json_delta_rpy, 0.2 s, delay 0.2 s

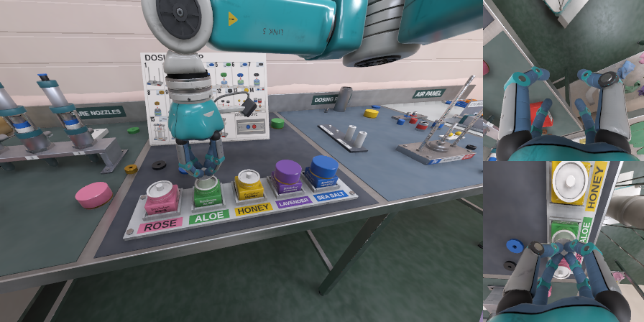R 401 -96 88, 0 0 -100, -55 84 0, 7, tips 0 -10 121, 10 0 123, 0 11 122, -10 0 123. L 335 291 137, 1 0 -100, -100 1 -1, 59, tips 0 36 123, 36 0 123, 0 -36 123, -36 0 123. Base. Head -29 34. Camera 154 -42 272, 72 -39 -57, -48 -88 0

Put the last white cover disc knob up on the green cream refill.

{"right": {"position": {"x": -0.2, "y": -1.6, "z": -7.5}, "grip": 0.00}}
